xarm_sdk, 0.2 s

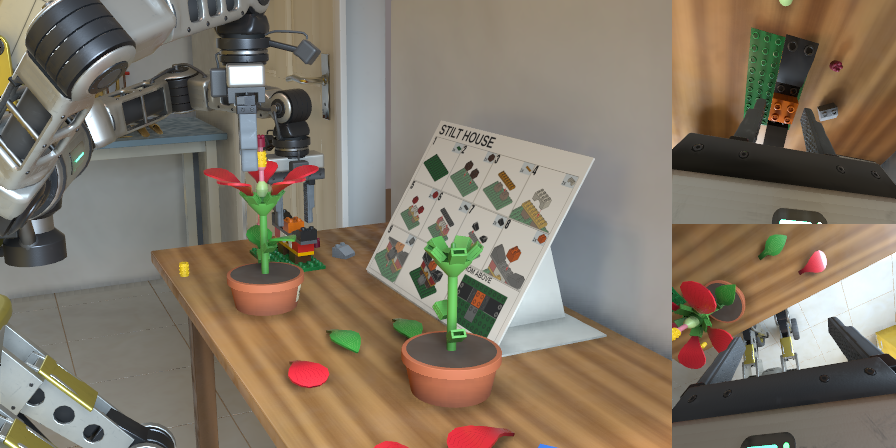R 363 -177 280, 0 0 -100, 0 -100 0, 110. L 452 241 82, 0 0 -100, 96 28 0, 47. Base. Camera 338 -1297 475, 12 96 -26, 99 -13 -2
right.set_servo_cartesian([362.5, -177.4, 280.1, -180.0, 0.0, 0.0])
right.set_gripper_position(850)
left.set_servo_cartesian([452.1, 241.4, 82.4, 179.9, 0.1, 106.3])
left.set_gripper_position(367)
base.move(0.0, 0.0, 0.0)

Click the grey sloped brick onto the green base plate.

right.set_servo_cartesian([362.5, -177.5, 280.0, -180.0, 0.0, 0.0])
left.set_servo_cartesian([469.0, 242.3, 102.2, 180.0, 0.1, 111.7])
